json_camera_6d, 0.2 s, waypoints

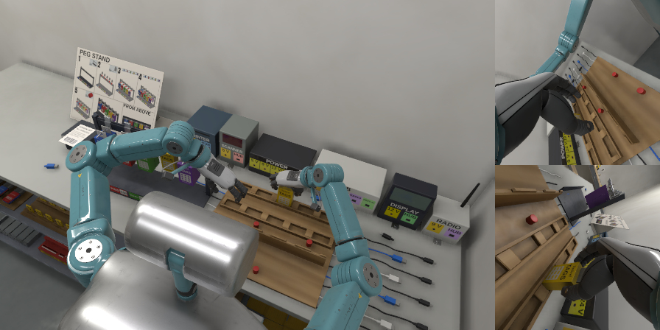R 130 82 1158, 5 39 92, -92 -34 20, 56, tips 15 11 124, 21 82 126, 4 82 125. L -59 81 983, 12 53 84, -90 -29 31, 56, tips 15 -11 124, 21 -82 125, 4 -82 126. Base. Camera 948, 5 -71 -70
{"right": {"position": [0.130, 0.082, 1.158], "rotation": [-0.389, 0.855, -0.343, -0.920, -0.340, 0.195], "gripper": 0.056, "thumb": [0.015, 0.011, 0.124], "index": [0.021, 0.082, 0.126], "middle": [0.004, 0.082, 0.125]}, "left": {"position": [-0.059, 0.081, 0.983], "rotation": [-0.410, 0.795, -0.447, -0.905, -0.290, 0.312], "gripper": 0.056, "thumb": [0.015, -0.011, 0.124], "index": [0.021, -0.082, 0.125], "middle": [0.004, -0.082, 0.126]}, "base": [0.000, 0.000, 0.000]}

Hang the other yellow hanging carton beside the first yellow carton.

{"right": {"position": [0.130, 0.082, 1.158], "rotation": [-0.389, 0.855, -0.343, -0.920, -0.340, 0.196], "gripper": 0.048, "thumb": [0.015, 0.016, 0.124], "index": [0.021, 0.077, 0.126], "middle": [0.004, 0.077, 0.125]}, "left": {"position": [-0.059, 0.081, 0.983], "rotation": [-0.409, 0.795, -0.448, -0.905, -0.290, 0.313], "gripper": 0.056, "thumb": [0.015, -0.011, 0.124], "index": [0.021, -0.082, 0.125], "middle": [0.004, -0.081, 0.126]}, "base": [0.000, 0.000, 0.000]}
